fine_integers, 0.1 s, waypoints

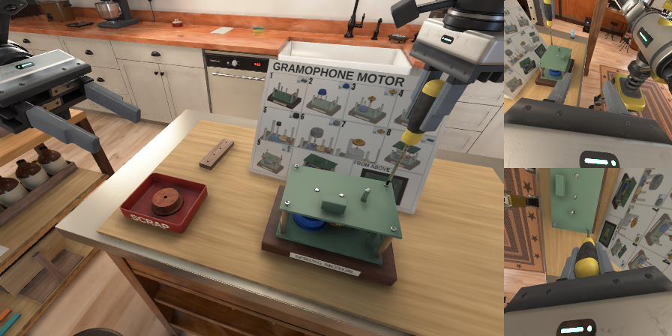R 509 -121 285, 0 2 -100, 91 41 1, 29. L 302 266 314, -1 -94 -35, -100 1 0, 59. Base. Head 18 41. Camera 119 26 461, 72 24 -66, 31 -95 0
50890,-12076,28462,-16999,-26254,-253,2888,30175,26568,31418,14643,-14748,10128,5878,0,0,0,3175,7153

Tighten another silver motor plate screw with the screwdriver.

50877,-11919,30570,-16531,-26521,-255,1892,30250,26524,31412,14639,-14841,10209,5878,-1,2,3,3226,7079
